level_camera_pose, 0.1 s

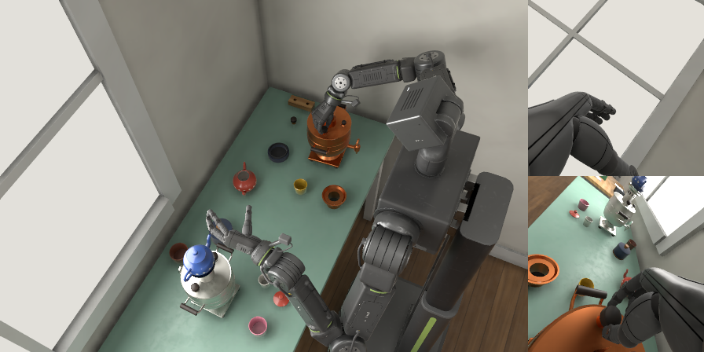R 82 1515 1156, 1 100 -1, -80 0 -60, 11, tips 8 22 104, 17 54 106, 5 38 58, -8 35 52, -18 33 46. L -185 1109 608, -28 -2 96, 92 30 27, 81, tips 13 10 103, 18 -89 104, 3 -90 105, -11 -90 102, -24 -88 86. Base. Camera 1748, -8 84 54, 100 9 0
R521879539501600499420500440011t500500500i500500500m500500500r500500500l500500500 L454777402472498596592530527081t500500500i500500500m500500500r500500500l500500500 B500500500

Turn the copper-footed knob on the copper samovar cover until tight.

R521879539501600499420500440000t509517495i499484494m500500499
